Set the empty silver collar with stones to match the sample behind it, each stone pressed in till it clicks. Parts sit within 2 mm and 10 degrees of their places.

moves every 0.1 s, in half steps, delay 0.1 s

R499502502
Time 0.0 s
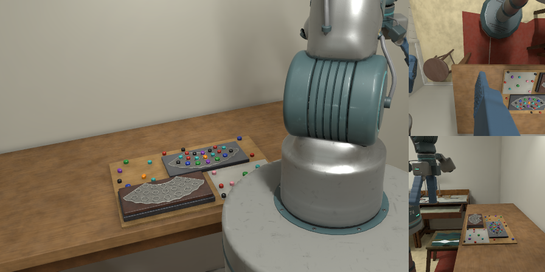C528 R588611509500600501400500501090e560481450

B505500500
B516500500
B532500500
B546500500
B554500500
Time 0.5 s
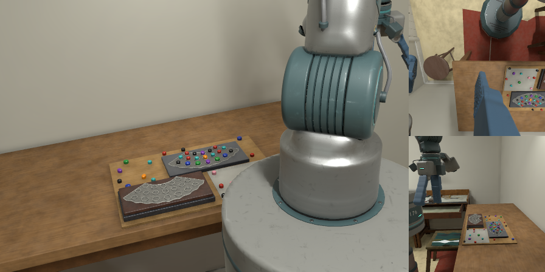C528 R588611520500600501400500501090e560481462

B554500499
B549500499
B539500499
B523500500
hold
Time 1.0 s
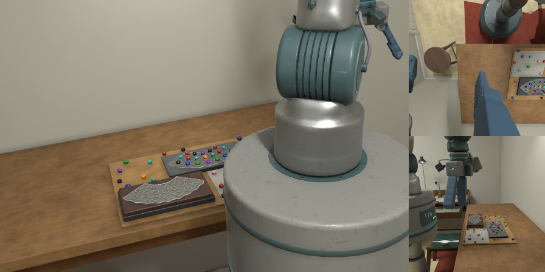C528 R588612543500600500400500501090e560480481

hold
hold
hold
hold
hold
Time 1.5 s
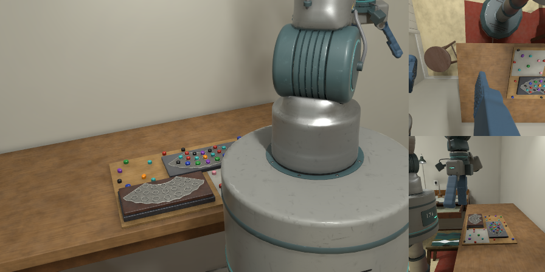C528 R589611541500600501400500501090e560480481

hold
R498510501e502508499
R498524501e502522499
R498540501e502536499
R498550501e502544501
R498556501e504548505
R498552501e503546503
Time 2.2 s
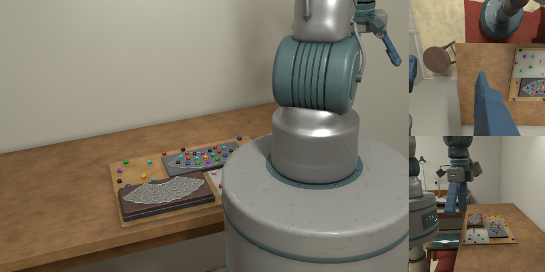C528 R589619541500600501400500501090e561489482

R496548501e500544500
R496544501e499542496
R498546501e499544498
R498546501e501544498
R498546501e499544498
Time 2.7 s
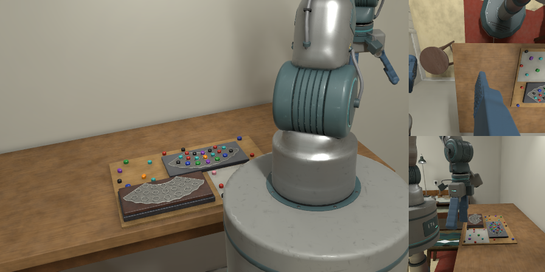C528 R589631542500600501400500501090e561500482

R498546501e499544498
R498542501e499542496
R498534501e497540490
R498518501
hold
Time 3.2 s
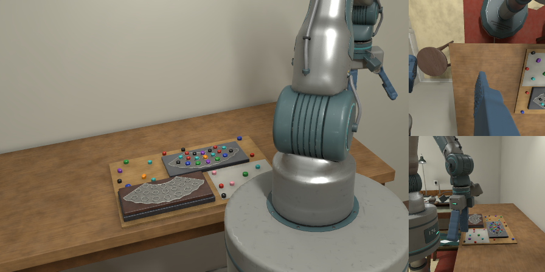C528 R589641541500600501400500501090e560510481

hold
hold
hold
hold
R476516497498502501460
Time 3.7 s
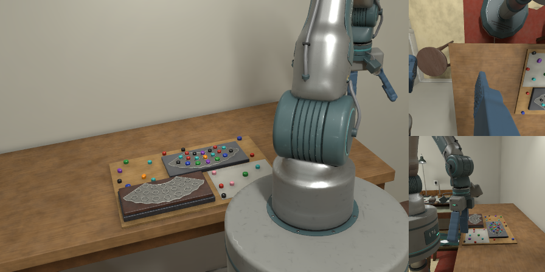C528 R589641542500600501400500501090e560510481

R450528494494504502460
R422542490484512503460
R407548488473520506460
R401552490464528511460
R405548491460532514468
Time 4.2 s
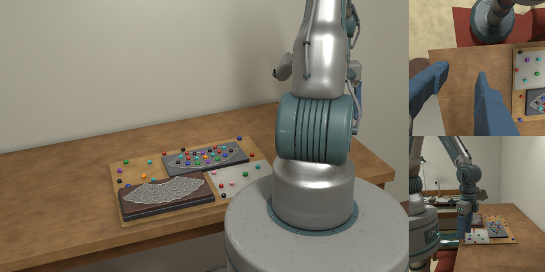C528 R573649539497599488401498512042e557513487

R412544491459532516500
R416542492460532520500
R421540494461532524500
R424540496462534526500
R427538494465534529500
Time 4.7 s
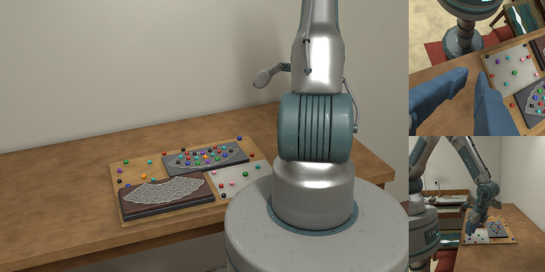C528 R550661537471585456410492544017e556531510

R432536495467534531500
R438534495470532532500
R441536497470532534500
R445536498473534537500
R454536499477532534500
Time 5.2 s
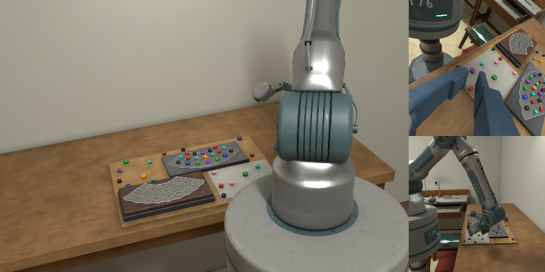C528 R534669536438559449429486569017e563550523

R473530500486522523500
R487526500
R496514499
hold
hold
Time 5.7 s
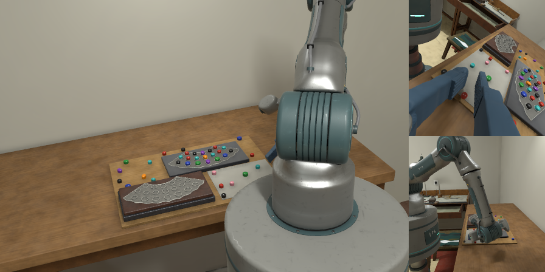C528 R531674535428549452438484577017e566559526

hold
hold
R498504501
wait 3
R498514501
R500526500
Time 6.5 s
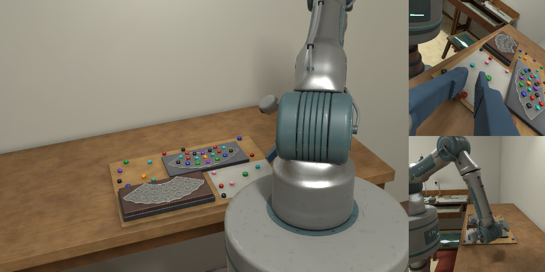C528 R531675536428549452438484577017e566559526

R501534502
R501532502
R499528502
R498522501
R498518499
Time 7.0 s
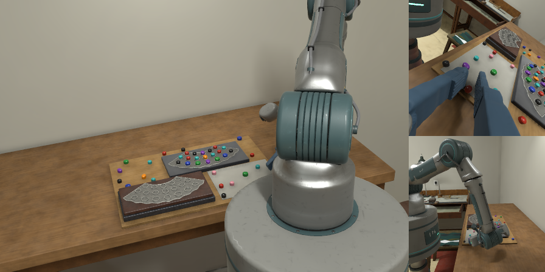C528 R531682536428549452438484577017e567565529

R498514499
hold
R498506501
hold
hold
R498506501500500500490
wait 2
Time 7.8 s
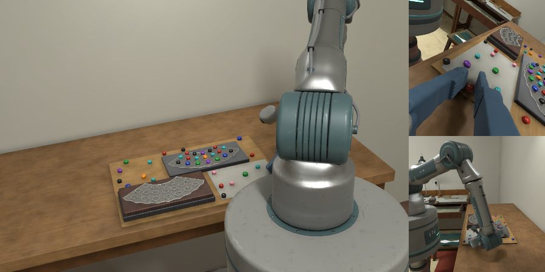C528 R531683536427549452438483577017e567567529

hold
R496498501
R494484500
R480470497
R457462494
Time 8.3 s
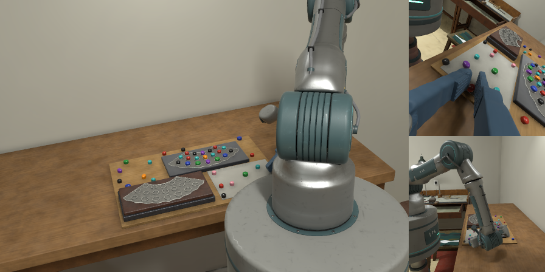C528 R531682536427549452438483577011e567565529

R430464490498500499500
R411468487
R400476486498500499500
R397484485
R395490485
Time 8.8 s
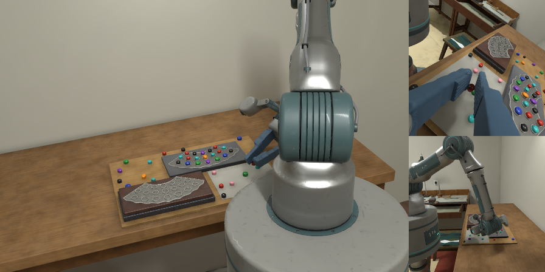C528 R511673533428549451437485577011e551554528

R395494485498500501500
R395494485498500499500
R395498485
R395500485499502498500
R395502485
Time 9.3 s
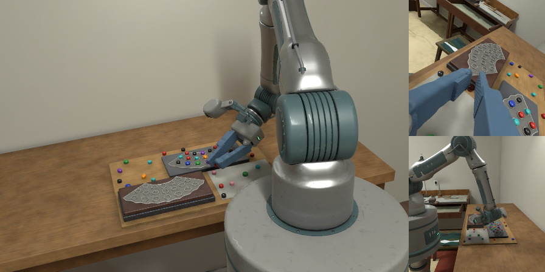C528 R485671529429550450437487576011e532552527

R399506484
R404510487498502499500
R426516491
R462520497
R489520499
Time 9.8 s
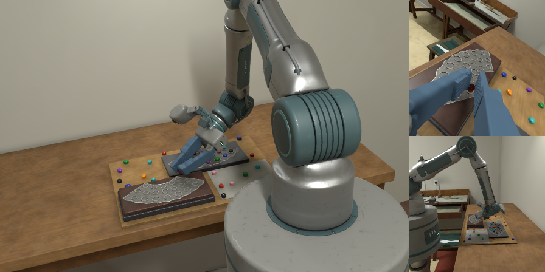C528 R464672526430550449437489577011e518553525

hold
hold
hold
R498508501
R498514501
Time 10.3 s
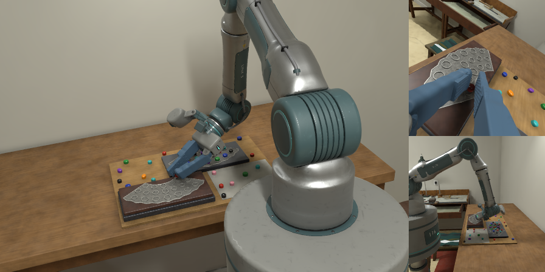C528 R463674525429550450438489577011e517555526

R500516500
R499514498
R498512499
R498510501
hold
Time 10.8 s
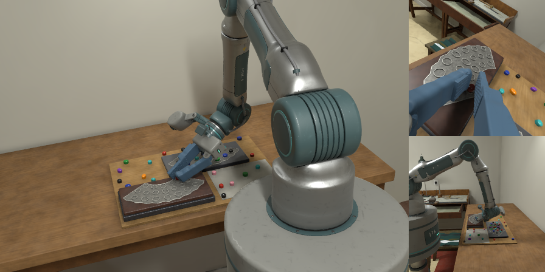C528 R463677525429549450438489577011e517557527

hold
R498502501
hold
hold
hold
R498504501500500500510
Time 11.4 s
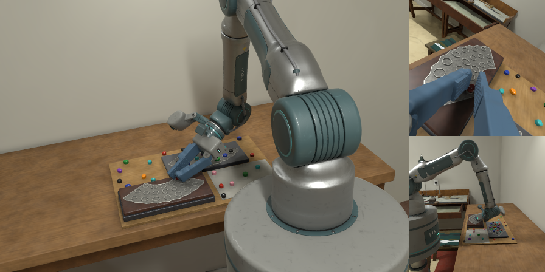C528 R463677525429550450438489577011e517557527

R498504501500500500504
hold
R498498499
R498490499
R506484498
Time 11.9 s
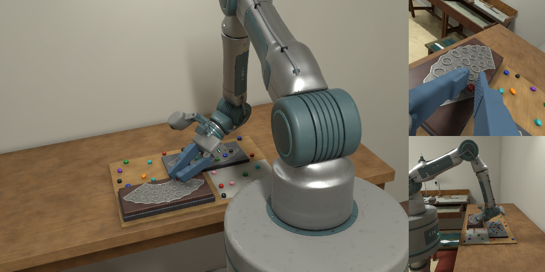C528 R463676525429550450438489577015e517557527

R518484497
R520494498
R512506498
R503516497
R499520498
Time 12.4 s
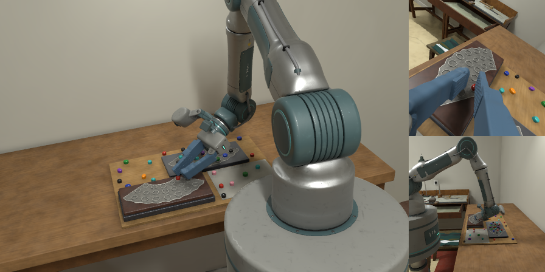C528 R466674525429549450438488577015e520554526

R498522499
hold
hold
hold
R494496500501500496507
R485474505
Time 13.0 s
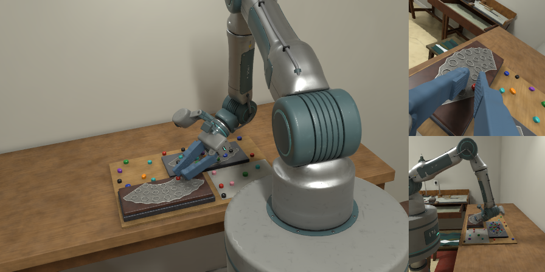C528 R466674525428548450438488577015e520555527

R453466524501502498500
R421476544502504499500
R400494555500504500500
R396504558500504500500
R394512559500506500500
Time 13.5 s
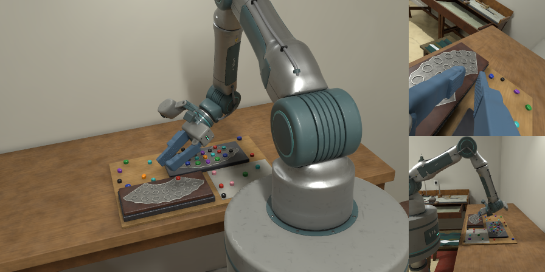C528 R450669533428550451439489578022e510555524

R394516559502508501500
R396522558
R398526557501506502500
R405534553501508502500
R418540545
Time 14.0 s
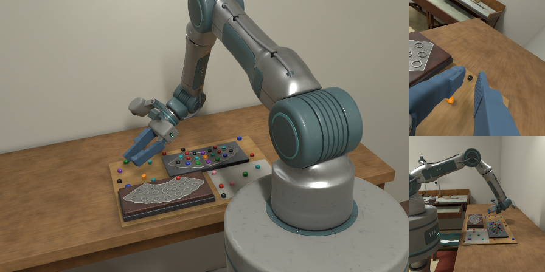C528 R425673548426549454442489581022e497570525

R450538529
R479530515
R497518505
hold
R500504500502502499500
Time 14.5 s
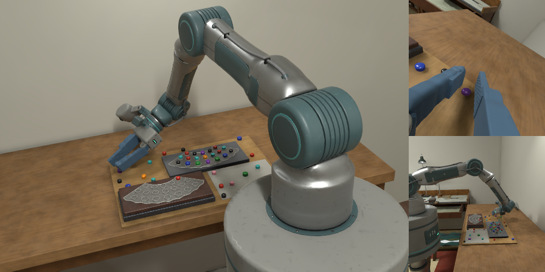C528 R416679553425549456444488582022e494578526

hold
R499502498
hold
R501506502500506500500
R499514504500516500500
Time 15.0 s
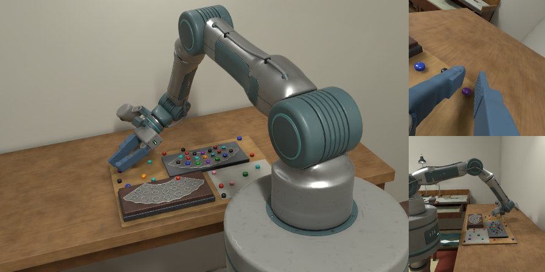C528 R416679552425550457444487582022e494577525

R500518506500518500500
R501520502
R500518500
R498516501
R498510501
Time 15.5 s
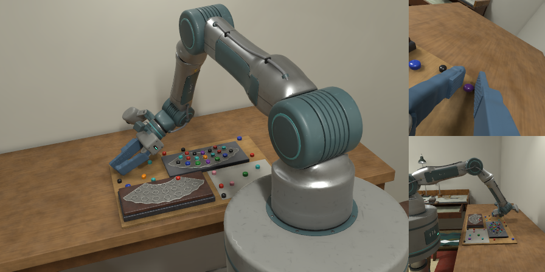C528 R416683553421550464452488587022e495577525

hold
hold
R498510501500500500487
hold
hold
hold
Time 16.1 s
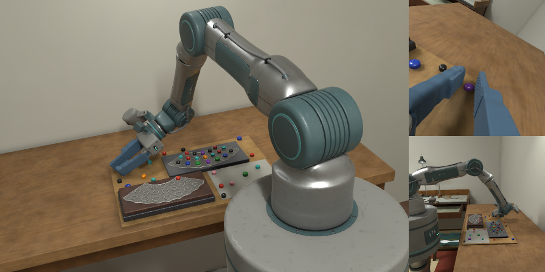C528 R416683553421549463452489587022e495578526

hold
hold
R499500498
R499486498
R511468488499504498500
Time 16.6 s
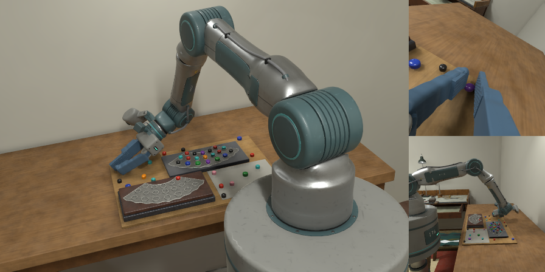C528 R416683553421549463452488587016e495578526

R529454472499508498500
R551454454498514499500
R565464439496516499500
R573476430495516497500
R576484427495518497500
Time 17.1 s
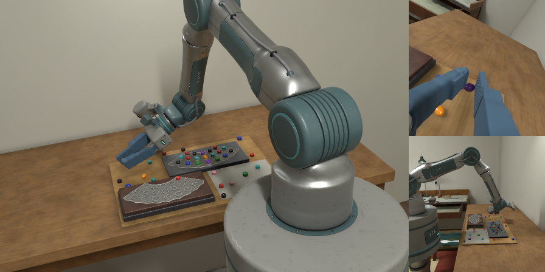C528 R426673545418550471461489591016e500560522

R579490429495518497500
R578496427496518499500
R575502430494518500500
R570510433494518500500
R552516451496512499500
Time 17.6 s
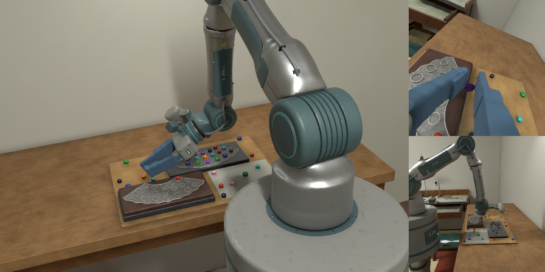C528 R448671526415550485479493597016e510547519

R526522474
R504520493
hold
hold
R498504501
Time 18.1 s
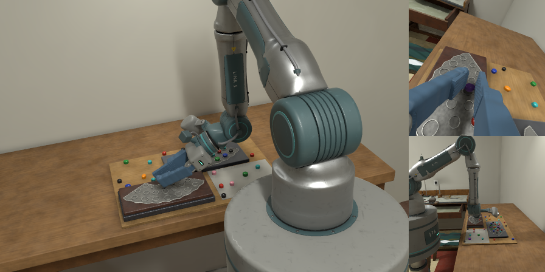C528 R453674521414550487482494598016e512549520

R498504501500502500500
hold
hold
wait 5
R497508503500506500500
R497512505500512500500
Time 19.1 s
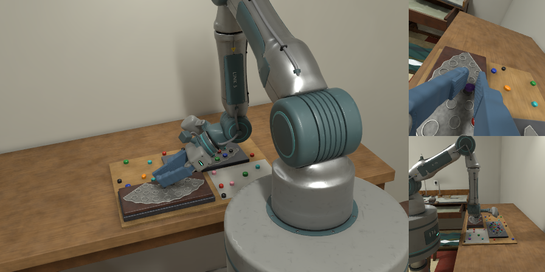C528 R453674521414550488483494598016e512549521

R499516502500512500500
R498514501
R498512501
R498508501
hold
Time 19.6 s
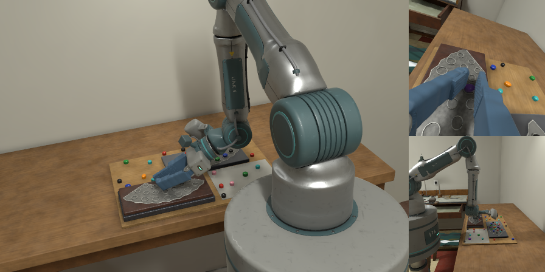C528 R453676521413550493489495599016e511551522

R498506501
hold
hold
R498502501
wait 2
R498504501
R498504501500500500510
R498504501500500500505
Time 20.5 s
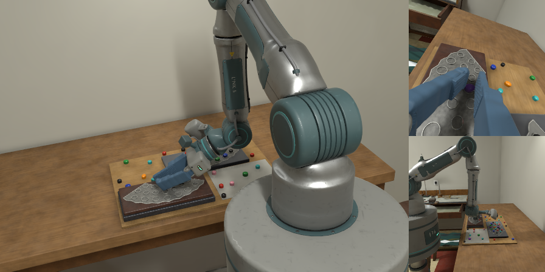C528 R453677521413550493489494599016e511551522

hold
hold
R498502499
R498494499
R501486496
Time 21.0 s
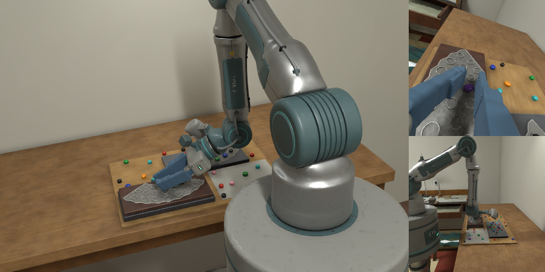C528 R453676521413549493489495599021e511551522

R511484488
R516490483
R513502488
R504512493
R499520498
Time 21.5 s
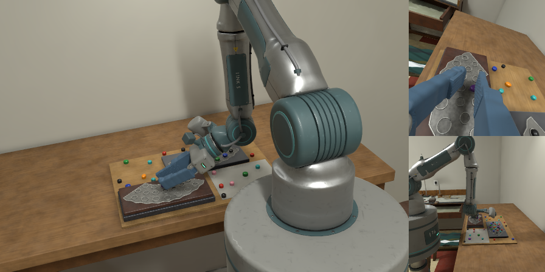C528 R456674519413549494489494599021e513548521

R498522501
hold
R498518501499500496500
hold
hold
R496498501
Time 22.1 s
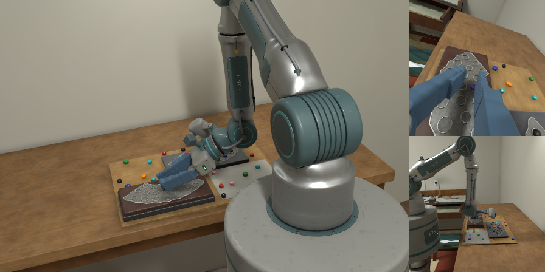C528 R456674519413548494489494599021e513549521

R492478507
R472466533
R453472560502498499500
R440488578504496499500
R437500583504498499500
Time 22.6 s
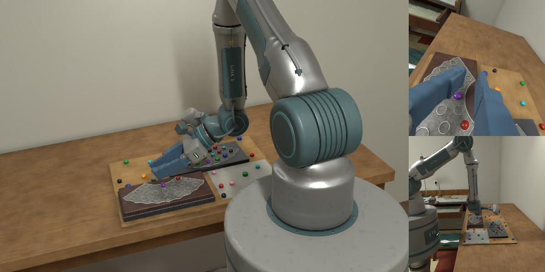C528 R449668526413550493488494599021e511544517

R438508585504498501500
R438512585504498501500
R438516585504498501500
R435516584504500501500
R437522583506500500500
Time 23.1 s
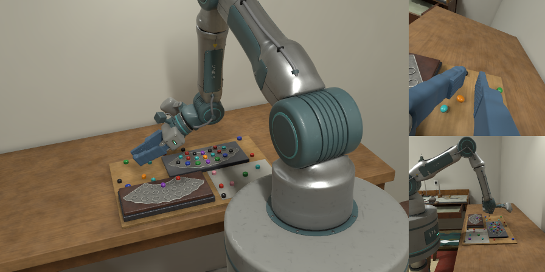C528 R432670550414550492485491598021e504553520

R440524585
R444530577504500501500
R451534567504500501500
R468534541
R488528516
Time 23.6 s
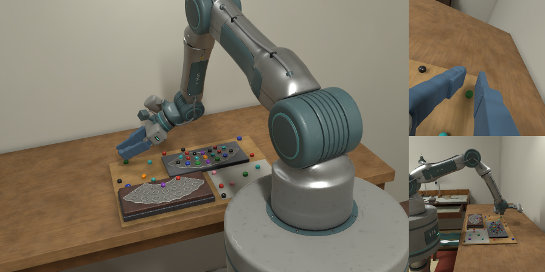C528 R420676566414550492484488598021e499565524

R499518502
hold
hold
hold
hold
R502510499
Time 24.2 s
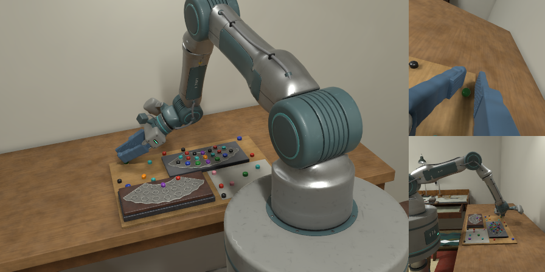C528 R419679567413550493485487598021e498569525

R504518501
R504522501
R501520502
R500518500
R498514501
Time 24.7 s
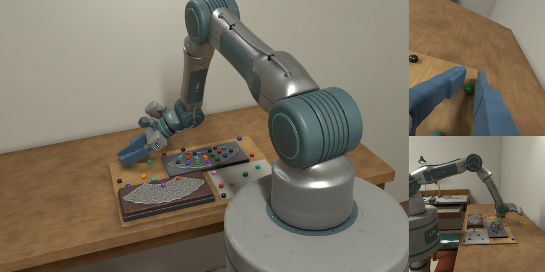C528 R420683567413550493485487598021e498572526

hold
hold
hold
R498506499502500499488
hold
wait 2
